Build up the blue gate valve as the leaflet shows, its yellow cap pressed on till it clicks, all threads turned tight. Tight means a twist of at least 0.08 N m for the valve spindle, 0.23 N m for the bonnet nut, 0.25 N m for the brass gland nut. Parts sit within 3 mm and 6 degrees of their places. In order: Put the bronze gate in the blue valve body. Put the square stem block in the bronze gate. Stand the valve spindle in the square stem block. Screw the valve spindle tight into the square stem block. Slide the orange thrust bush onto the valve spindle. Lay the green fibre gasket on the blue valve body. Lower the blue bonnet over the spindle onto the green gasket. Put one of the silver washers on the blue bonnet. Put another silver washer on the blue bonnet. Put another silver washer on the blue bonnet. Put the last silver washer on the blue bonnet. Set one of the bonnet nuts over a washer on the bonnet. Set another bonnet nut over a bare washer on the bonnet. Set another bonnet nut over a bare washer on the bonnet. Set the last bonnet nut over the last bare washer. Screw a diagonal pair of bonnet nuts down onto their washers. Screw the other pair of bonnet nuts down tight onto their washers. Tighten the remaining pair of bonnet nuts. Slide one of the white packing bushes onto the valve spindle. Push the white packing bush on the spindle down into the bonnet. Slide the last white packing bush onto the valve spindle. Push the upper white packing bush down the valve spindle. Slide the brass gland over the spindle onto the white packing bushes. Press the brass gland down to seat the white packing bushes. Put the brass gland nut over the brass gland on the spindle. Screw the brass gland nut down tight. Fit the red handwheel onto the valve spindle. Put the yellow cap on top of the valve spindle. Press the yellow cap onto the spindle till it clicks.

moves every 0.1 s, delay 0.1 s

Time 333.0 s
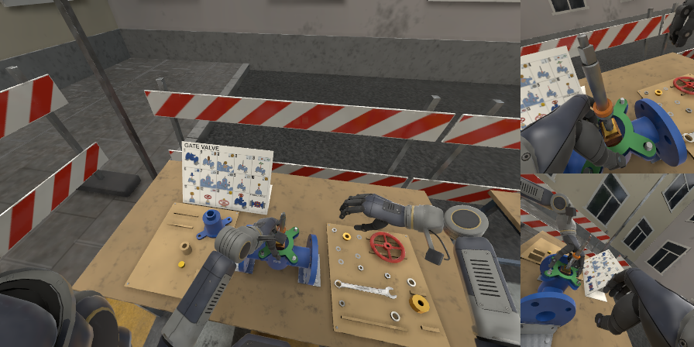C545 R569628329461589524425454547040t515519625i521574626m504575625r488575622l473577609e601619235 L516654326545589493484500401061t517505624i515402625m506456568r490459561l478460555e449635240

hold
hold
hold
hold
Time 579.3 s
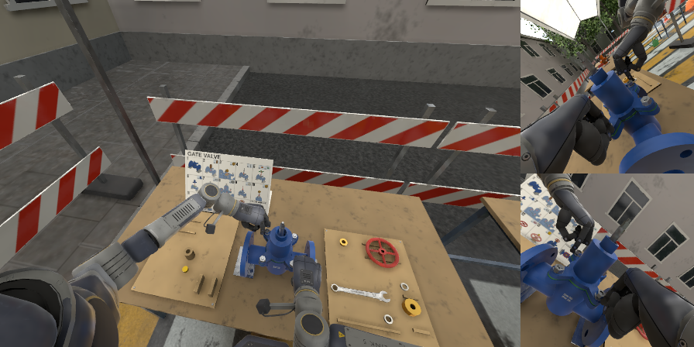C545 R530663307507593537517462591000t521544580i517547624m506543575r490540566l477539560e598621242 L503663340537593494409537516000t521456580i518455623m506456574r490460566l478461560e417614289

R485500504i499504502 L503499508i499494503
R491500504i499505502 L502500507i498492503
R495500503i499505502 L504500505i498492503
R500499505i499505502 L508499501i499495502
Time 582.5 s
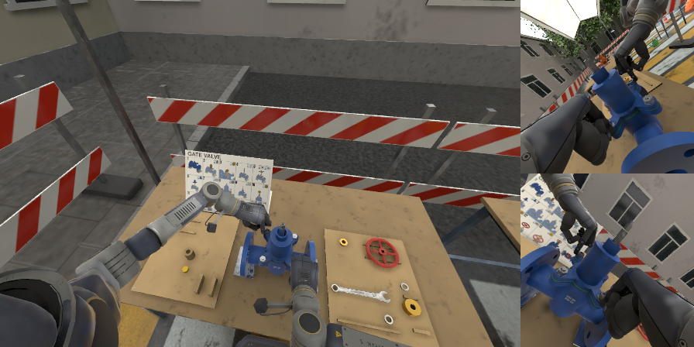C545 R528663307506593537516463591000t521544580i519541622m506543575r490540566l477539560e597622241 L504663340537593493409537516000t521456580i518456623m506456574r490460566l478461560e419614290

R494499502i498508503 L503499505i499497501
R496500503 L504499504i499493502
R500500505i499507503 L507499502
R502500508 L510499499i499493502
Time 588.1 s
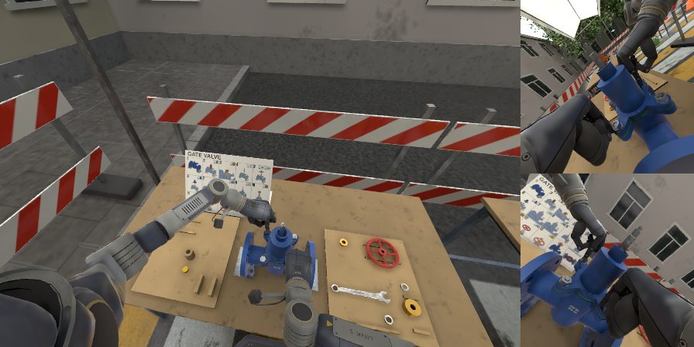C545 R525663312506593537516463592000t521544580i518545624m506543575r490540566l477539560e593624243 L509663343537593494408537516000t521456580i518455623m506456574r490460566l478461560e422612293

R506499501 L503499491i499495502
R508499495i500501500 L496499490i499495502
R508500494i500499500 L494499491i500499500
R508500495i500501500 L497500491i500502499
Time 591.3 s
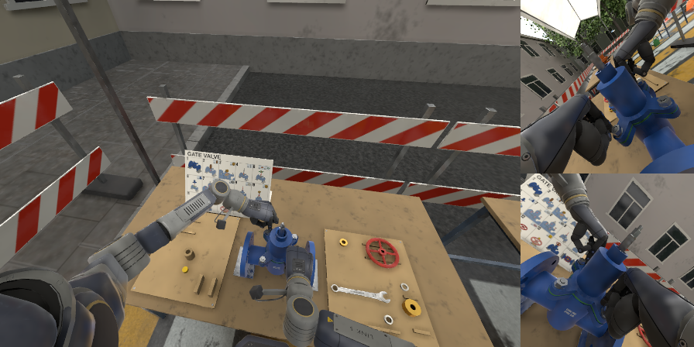C545 R526663314506593537516463591000t521544580i517548625m506543575r490540566l477539560e592624242 L510663342537593493409537516000t521456580i517453624m506456574r490460566l478461560e422613293

R508500494i500499500 L494499491i500499500
R508500496 L497499490
R508500495 L498500491i501505498e495500496
R507499495i500498499 L496500493i501508498
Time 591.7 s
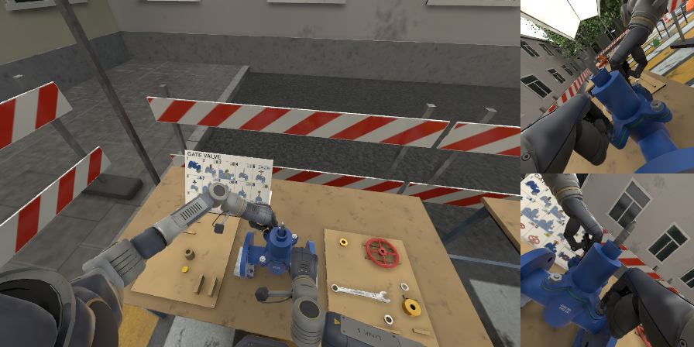C545 R530663313506593537516463591000t521544580i517550625m506543575r490540566l477539560e597622242 L509663338537593494409538516000t521456580i517448626m506456574r490460566l478461560e420614290

R504499499i500497499 L493499497i500503499
R502500503i500499500 L491499500i500499501
R501500503 L490500502i500501500
L489500503i500501500
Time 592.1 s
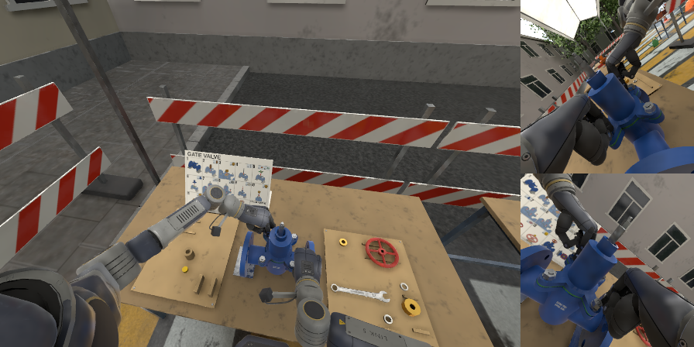C545 R531663313506593537516463591000t521544580i517548625m506543575r490540566l477539560e598620242 L507663337537593493409537516000t521456580i517450625m506456574r490460566l478461560e418614289

L489499503i500504499
L491499505i501506498
L498499508i501506498
L505499510i501504498
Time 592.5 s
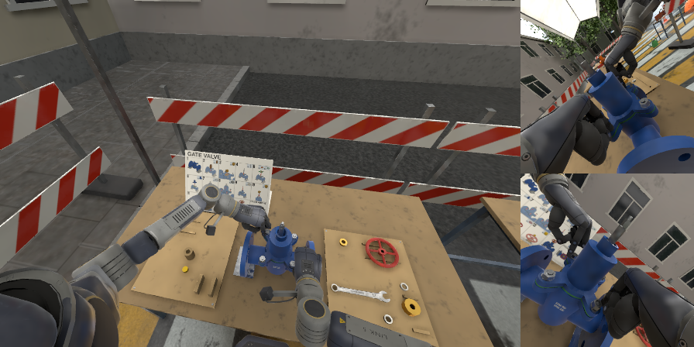C545 R532663313506593537516463591000t521544580i517547624m506543575r490540566l477539560e599620243 L503663338537593493409537516000t521456580i517451625m506456574r490460566l478461560e417614288

L507500509i499500500
L504499507i500499500
L503499504i499497502
L503499504i499496502
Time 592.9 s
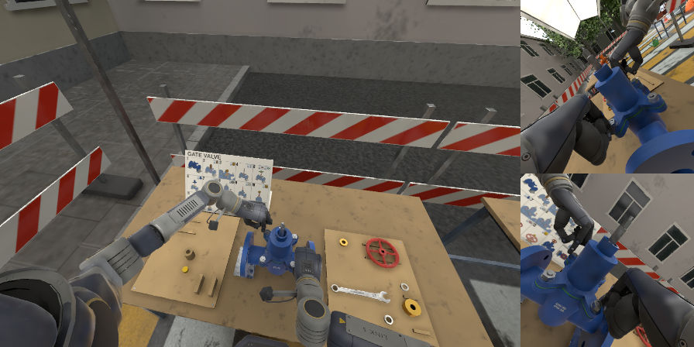C545 R532663313506593537516463591000t521544580i517547624m506543575r490540566l477539560e599620242 L504663342537593493409537516000t521456580i518458622m506456574r490460566l478461560e420613291

L506499502i499494503
L508500498i499496501
L509500496i499496501
L510499495i499496502e503498504
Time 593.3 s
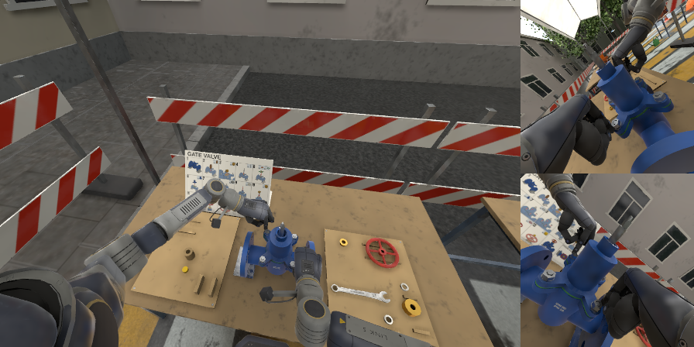C545 R532663313506593537516463591000t521544580i517547624m506543575r490540566l477539560e599620242 L506663344537593494409537516000t521456580i518456623m506456574r490460566l478461560e421613293

L511499494e503498504
L509499494
L504500497i499497501
L500500501i500498501
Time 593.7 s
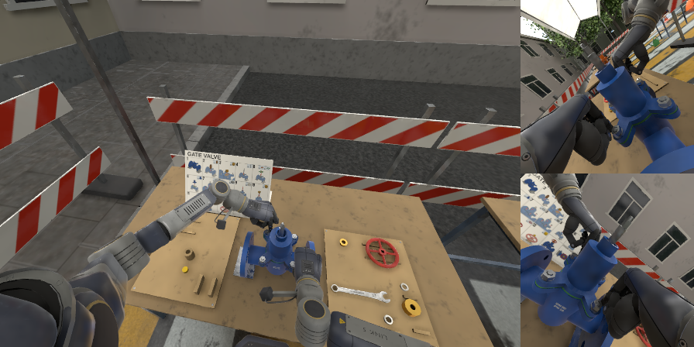C545 R532663313506593537516463591000t521544580i517547624m506543575r490540566l477539560e598620242 L510663342537593493409537516000t521456580i517453624m506456574r490460566l478461560e422612294

Li500499500
Li500501500
Li500501500
hold
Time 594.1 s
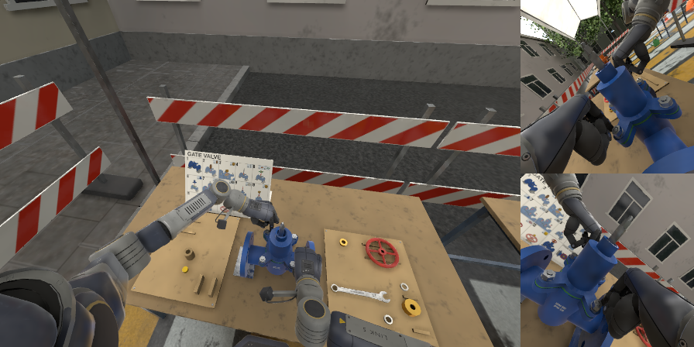C545 R532663313506593537516463591000t521544580i517547624m506543575r490540566l477539560e599620242 L511663343537593493409537516000t521456580i517452625m506456574r490460566l478461560e423612294

hold
R498500493 L497499494
R496500487 L495499490
R496499486 L496500489
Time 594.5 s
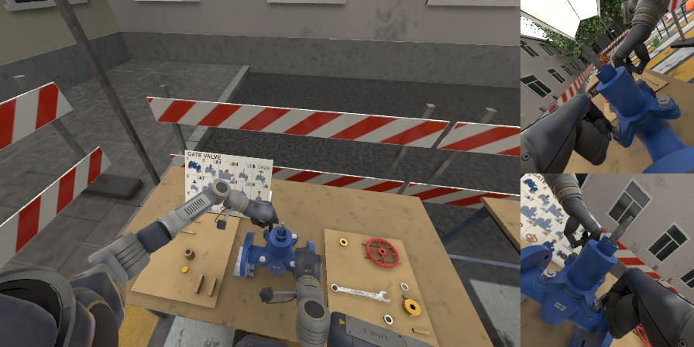C545 R531663312506593537516463591000t521544580i517547624m506543575r490540566l477539560e598620242 L510663342537593494409537516000t521456580i517453624m506456574r490460566l478461560e422613293

R497499488 L497500489
R496500489 L496500490
R495500491 L495500492i500503499
R493499498 L492499497
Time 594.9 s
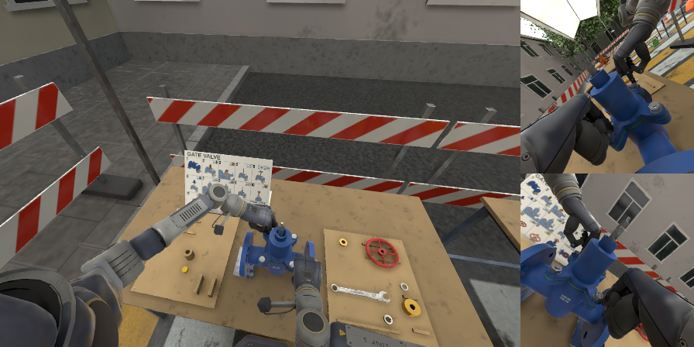C545 R530663307506593537516463591000t521544580i517548624m506543575r490540566l477539560e598620242 L509663338537593494409537516000t521456580i517450625m506456574r490460566l478461560e419614289

R491499505 L490499500i500502499
R491500506 L490500502
R491500504i499503501 L490500503
R493500503i499503501 L490500504e496497502
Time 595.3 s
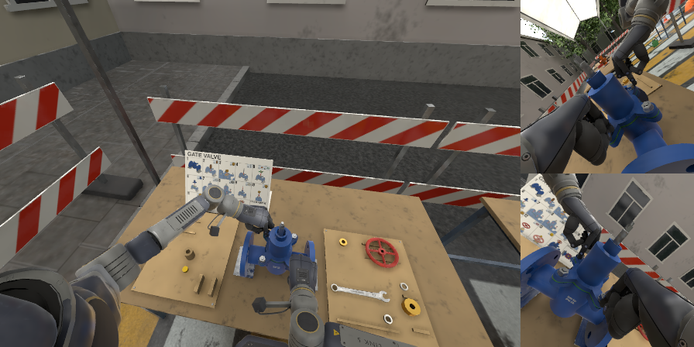C545 R527663308506593537516463591000t521544580i518544623m506543575r490540566l477539560e595622243 L505663337537593494409537516000t521456580i517454624m506456574r490460566l478461560e418615288

R495499504i499504501 L492500504i500499500e496496503
R499499506 L499499506
R502499508 L507499507
R503500508i499505502 L507499507i499496501
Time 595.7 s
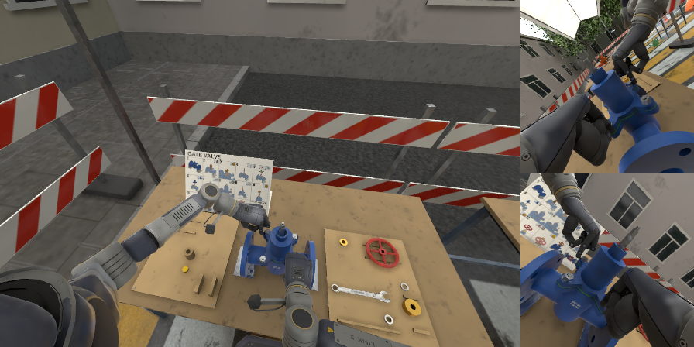C545 R525663309506593537516463591000t521544580i518544623m506543575r490540566l477539560e593624242 L503663340537593494409537516000t521456580i518455623m506456574r490460566l478461560e418613289

R504500508i499505502 L504499507i499495502
R505500508i499506502 L504499506i499494502
R506500508i499507502 L505499504
R506500501i500503501 L507499501i499496501
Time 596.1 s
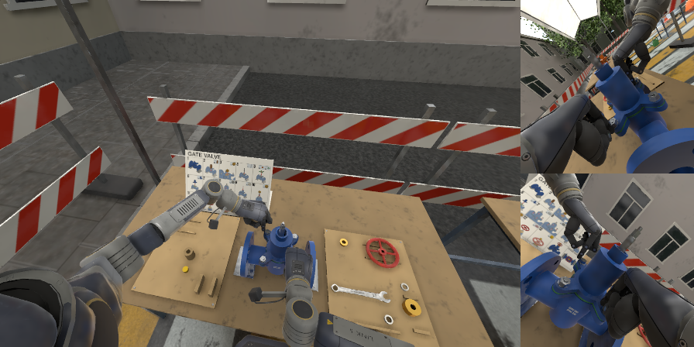C545 R526663313506593537516463591000t521544580i517548625m506543575r490540566l477539560e593624242 L505663343537593494409537516000t521456580i518456623m506456574r490460566l478461560e420612292

R508499495i500499500 L509499498
R509499494i500497499 L510499496
R509500495i500497499 L510499495i499496501
R508500495 L510499494
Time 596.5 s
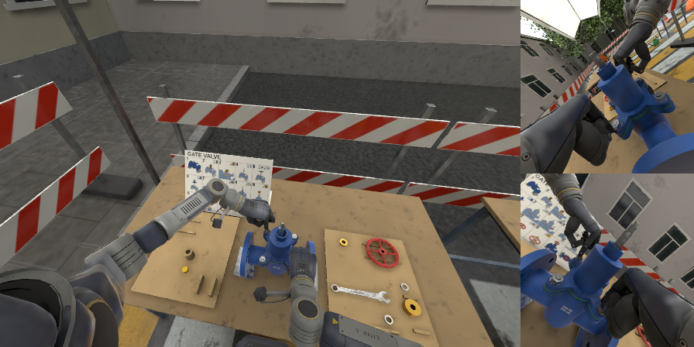C545 R529663313506593537516463591000t521544580i517551625m506543575r490540566l477539560e596622242 L507663343537593494409537516000t521456580i518455623m506456574r490460566l478461560e421612293

R505499495 L509500493i499493502
R502499493i500498499 L502500492i499495502
R500500491 L495499491
R498500490i500499500 L494499491i500499500
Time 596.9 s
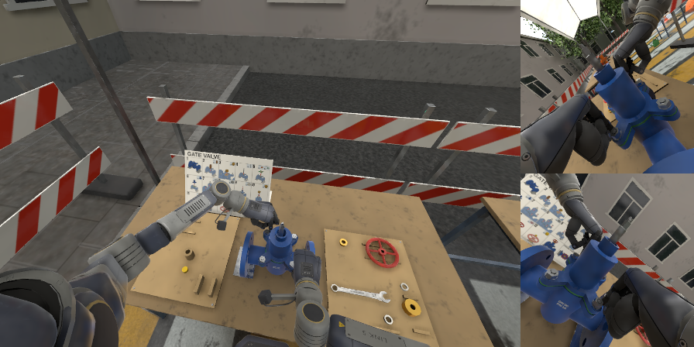C545 R531663311506593537516463591000t521544580i517549625m506543575r490540566l477539560e598620242 L510663341537593493409537516000t521456580i517452625m506456574r490460566l478461560e422613293

R497499489i501497499 L497500491i500502499e495500496
R496499490 L497500491i501505499
R496500492i500497499 L495499494i501507498
R493500499i500498500 L493499497i501506498
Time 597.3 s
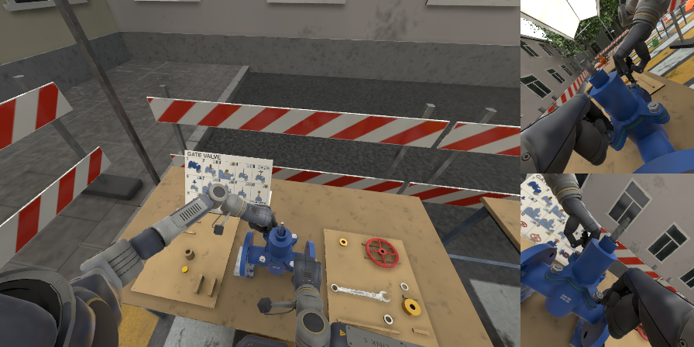C545 R530663307506593537516463591000t521544580i518548624m506543575r490540566l477539560e599620242 L509663338537593494409537516000t521456580i517450625m506456574r490460566l478461560e419614290

R491499505i500499500 L491500500i500503499
R491499505i500501501 L490500502i500502499
R491499504i499503501 L489499503
R493500503i499504501 L489499504
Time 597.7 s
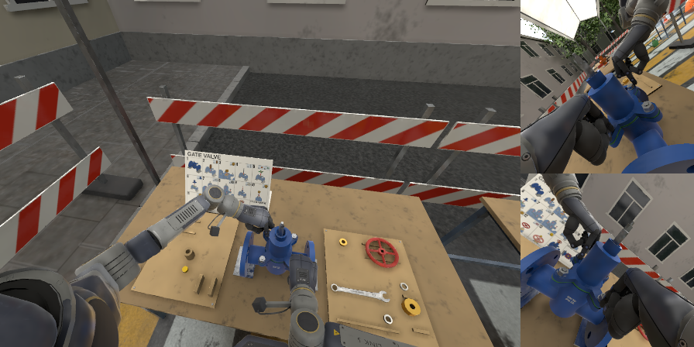C545 R527663308506593537516463591000t521544580i518544623m506543575r490540566l477539560e595622243 L506663337537593493409537516000t521456580i517452625m506456574r490460566l478461560e417614289

R495500503 L491500505
R498500506 L499500507i500499500
R501499508 L507499508
R503499509i499505502 L507499508i500499501
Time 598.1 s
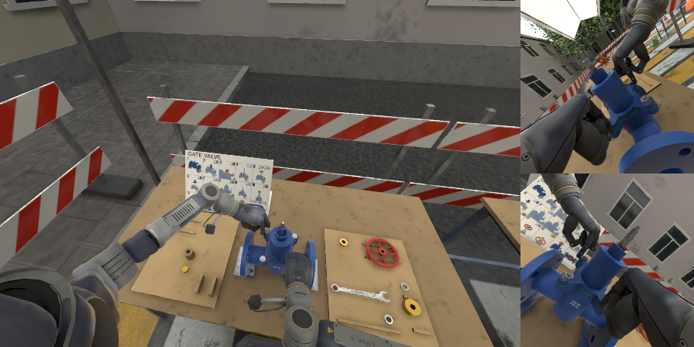C545 R525663309506593537516463591000t521544580i518543623m506543575r490540566l477539560e593624242 L503663339537593494409537516000t521456580i517453624m506456574r490460566l478461560e418614289

R505500509 L505499507i499494503
R505500508i499506502e498502496 L504499505i499495502
R506500507i499508502 L504499504i499494502
R507500501i499504501 L507499501i499496501
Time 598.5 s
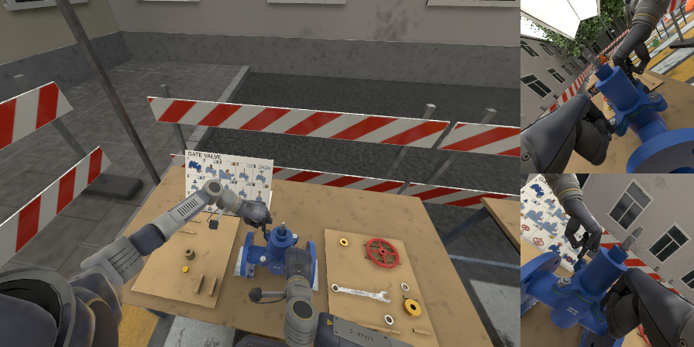C545 R526663313506593537516463591000t521544580i517548624m506543575r490540566l477539560e592625241 L505663343537593493409537516000t521456580i518456623m506456574r490460566l478461560e420613292

R508499495i500501500 L509499498
R509499493i500499500 L510499496
R509500495i500501500 L510499495i499496501e503498504
R508500495i500499500 L510499495
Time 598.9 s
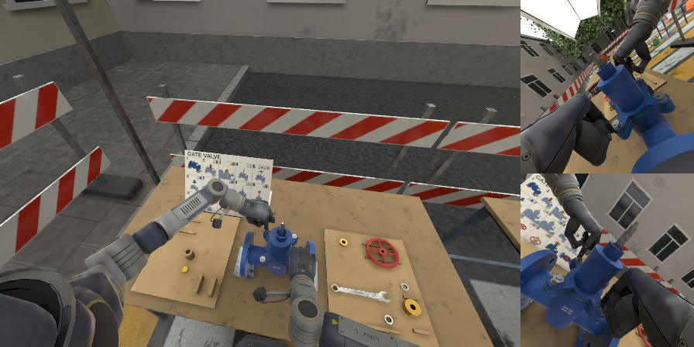C545 R528663313506593537516462591000t521544580i517549625m506543575r490540566l477539560e595623241 L507663343537593494409537516000t521456580i518455623m506456574r490460566l478461560e422613293

R506499495 L509499493
R503499492i500497499 L503500491i499495502
R500499491 L496500491i499495502
R498500491i500497499 L494499492i499497501
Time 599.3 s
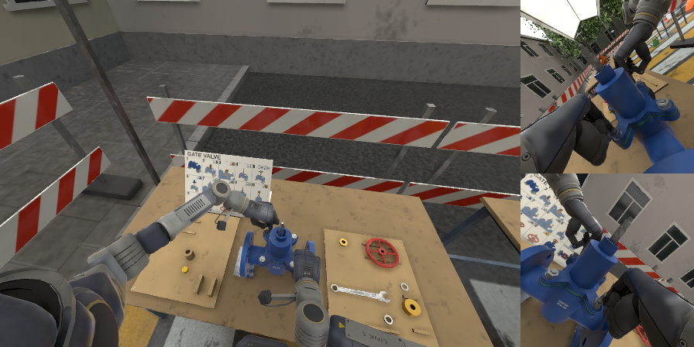C545 R531663311506593537516463591000t521544580i517549625m506543575r490540566l477539560e598621241 L510663341537593493409537516000t521456580i517453624m506456574r490460566l478461560e421613293

R497500490 L496499491
R496500489i501497499 L497499492
R495499491i501496499 L496500493i501503499
R493499498 L493500496i501504499
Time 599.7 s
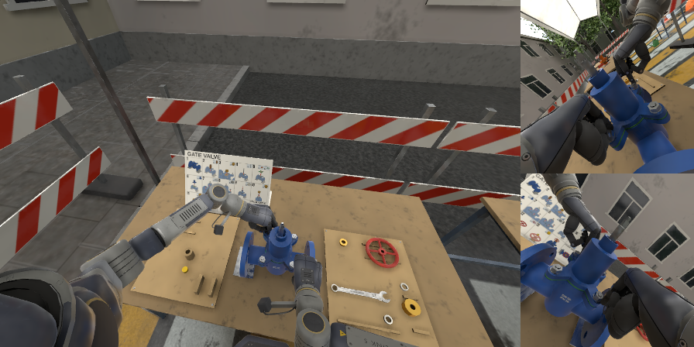C545 R530663307506593537516463591000t521544580i517548624m506543575r490540566l477539560e599620241 L509663338537593494409537516000t521456580i517449625m506456574r490460566l478461560e419614289

R491500505i499500500 L491500500
R491500506 L490499502i500503499
R491500504i499505502 L490499502i500505498
R493500503 L489500504i500506498
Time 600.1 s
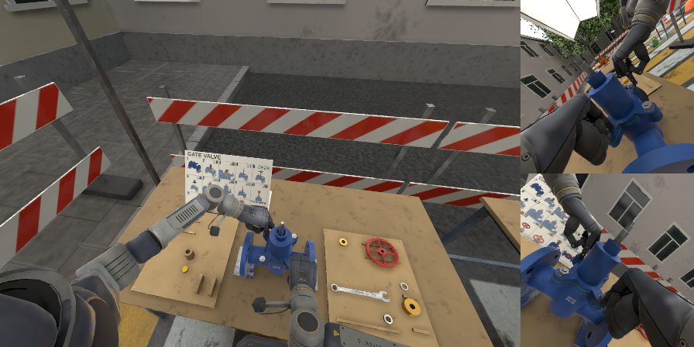C545 R527663308506593537516463591000t521544580i518543623m506543575r490540566l477539560e595623242 L505663337537593493409537516000t521456580i517449626m506456574r490460566l478461560e418615288

R495499503i499506502 L491500505
R498499506i499507502 L498499507i501504499e500495507
R501499508 L506499508i500499500
R504500509 L507499508
